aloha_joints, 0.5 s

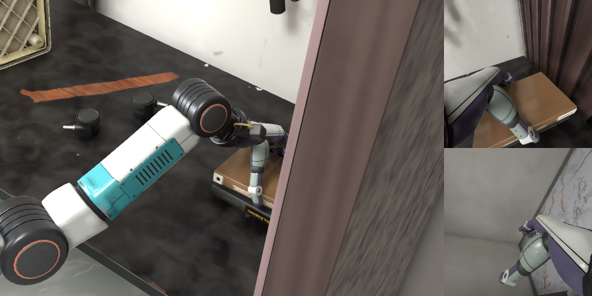R joints 48 16 -13 138 29 -78 127, 566 -46 237, 44 88 15, 84 -36 -40, 93, tips 15 -10 122, 21 103 119, 4 105 123, -13 105 119, -28 101 98. L joints 55 52 51 59 1 -75 29, 434 864 52, 46 3 -89, 0 -100 -4, 93, tips 16 19 119, 21 -104 119, 4 -103 123, -12 -109 117, -28 -105 96. Torso joints 169. Camera 773 40 820, -38 68 -63, 82 56 11
[0.957, 0.911, 0.883, 1.031, 0.012, -1.304, 0.507, 1.00, 0.016, 0.019, 0.119, 0.021, -0.104, 0.119, 0.004, -0.103, 0.123, -0.012, -0.109, 0.117, -0.028, -0.105, 0.096, 0.842, 0.284, -0.228, 2.413, 0.500, -1.364, 2.225, 1.00, 0.015, -0.010, 0.122, 0.021, 0.103, 0.119, 0.004, 0.105, 0.123, -0.013, 0.105, 0.119, -0.028, 0.101, 0.098, 0.169]

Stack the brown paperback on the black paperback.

[0.915, 0.889, 0.912, 1.049, 0.015, -1.277, 0.490, 1.00, 0.016, 0.020, 0.118, 0.021, -0.104, 0.118, 0.004, -0.104, 0.123, -0.012, -0.110, 0.117, -0.028, -0.106, 0.096, 0.842, 0.284, -0.228, 2.413, 0.500, -1.364, 2.225, 1.00, 0.015, -0.010, 0.122, 0.021, 0.103, 0.119, 0.004, 0.105, 0.123, -0.013, 0.105, 0.119, -0.028, 0.101, 0.098, 0.169]
